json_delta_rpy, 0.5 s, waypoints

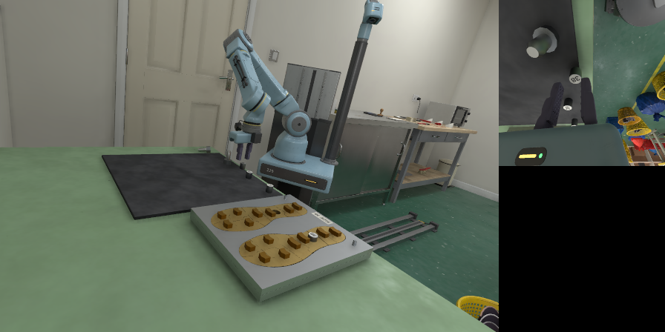R 418 -100 56, 0 0 -100, -87 49 0, 29. Camera 1356 172 336, -92 -25 -31, -31 94 17

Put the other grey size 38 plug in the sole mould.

{"arm": {"position": {"x": 1.1, "y": 0.9, "z": -20.9}}}
